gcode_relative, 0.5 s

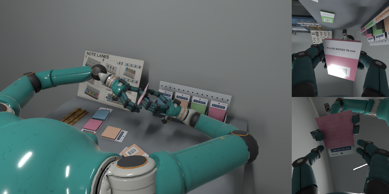R 464 -74 251, -24 87 43, -95 -30 6, 84, tips 0 -51 145, 12 50 147, -12 50 146. L 458 -49 216, -1 -90 -43, 100 -1 0, 63, tips 0 40 145, 12 -41 147, -12 -39 146. Base. Camera -161 -363 690, 76 36 -54, 43 -90 -1

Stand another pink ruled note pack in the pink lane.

T1 G91 G1 X-1.2 Y5.7 Z2.8 A-0.2 B-0.5 C1.2 S83.9
T2 G91 G1 X0.0 Y0.0 Z0.0 A0.0 B0.0 C0.0 S48.2
